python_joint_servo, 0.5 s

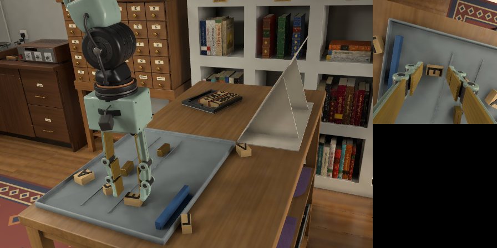R joints 81 46 117 0 17 93, 140 -670 57, 0 0 -100, -10 99 0, 59. Torso joints 221. Camera -442 -1117 533, 82 40 -41, 42 -91 -6
arm.servo_j([1.408, 0.796, 2.044, 0.002, 0.301, 1.627])
arm.gripper.move(0.059)
torso.move(0.221)

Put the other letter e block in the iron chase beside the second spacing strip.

arm.servo_j([1.408, 0.815, 2.042, 0.000, 0.286, 1.625])
arm.gripper.move(0.039)
